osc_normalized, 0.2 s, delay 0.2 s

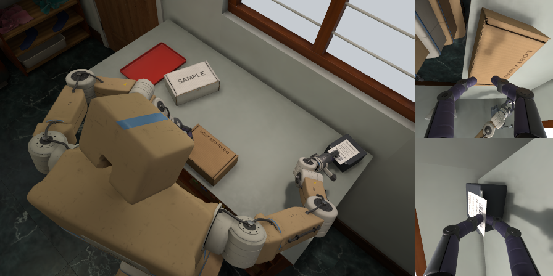R 614 -517 79, 74 -49 -47, -39 26 -88, 0, tips 0 -8 146, 0 6 147. L 369 39 145, 8 -52 -85, 100 1 9, 26, tips 0 22 146, 0 -21 147. Base. Camera -177 -262 1227, 48 20 -85, 42 -91 2

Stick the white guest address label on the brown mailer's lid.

[-0.005, 0.002, 0.087, 0.000, 0.000, 0.000, 1.00, 0.000, 0.000, 0.000, 0.000, 0.000, 0.000, 0.000, 0.000, 0.000, 0.000, 0.000, 0.000, 0.58, 0.000, 0.000, 0.000, 0.000, 0.000, 0.000, 0.000, 0.000, 0.000]
